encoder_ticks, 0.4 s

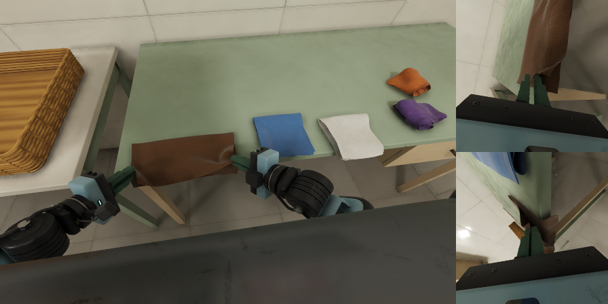R joints 26 27 -32 134 -164 51 -60, 434 -67 832, 69 57 -44, -55 3 -83, 2. L joints 58 75 -72 136 -18 -34 4, 435 219 831, 78 -45 -44, -49 0 -87, 10. Torso joints 392. Base. Head -8 58. Camera 188 -10 1281, 52 -7 -85, -14 -99 0
2347,2356,1679,3570,182,2632,1363,2,2703,2898,1228,3600,1846,1660,2097,10,392,0,0,2048,1957,2709

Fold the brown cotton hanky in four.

2346,2356,1678,3570,181,2631,1363,0,2703,2903,1229,3605,1847,1659,2097,24,392,0,0,2048,1958,2708
